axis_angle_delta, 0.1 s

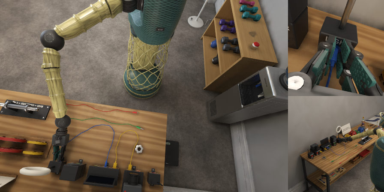R 967 -690 63, 87 -19 -45, -21 -98 0, 13. Base. Camera 963 -251 1055, -36 13 -92, 8 99 11

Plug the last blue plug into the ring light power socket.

position: -0.1 0.1 0.0; rotation: 0.70 0.67 0.24 0.1; gripper: 2.8
base: 0.0 0.0 0.0
